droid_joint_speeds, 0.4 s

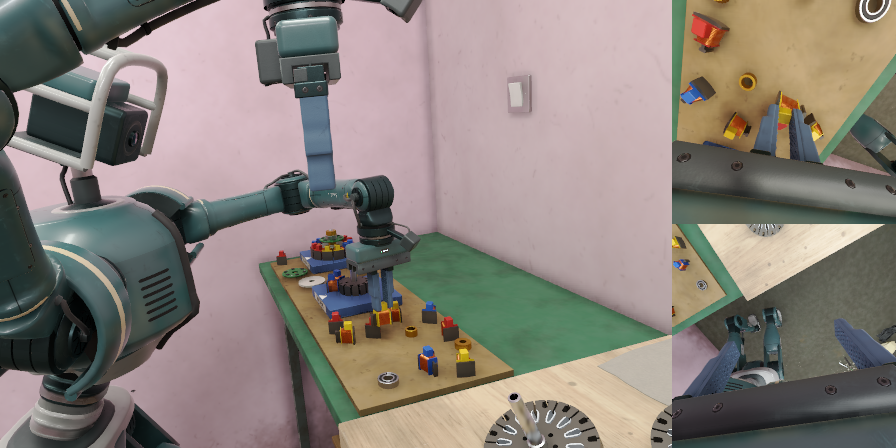R joints -15 143 42 78 -40 111 -155, 385 -298 410, 0 0 -100, 0 -100 0, 110. L joints 93 35 -86 98 -87 95 -3, 470 134 93, 0 0 -100, -91 -42 0, 14. Torso joints 330. Base. Camera 389 -768 465, 1 97 -23, 99 -3 -10

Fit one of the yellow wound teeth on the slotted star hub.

[0.00, 0.00, 0.00, 0.01, 0.00, -0.01, 0.00, 0.00, 0.21, 0.50, 0.08, 0.10, 0.18, 0.22, 0.25, 1.00, 0.002, 0.000, 0.000, 0.000]
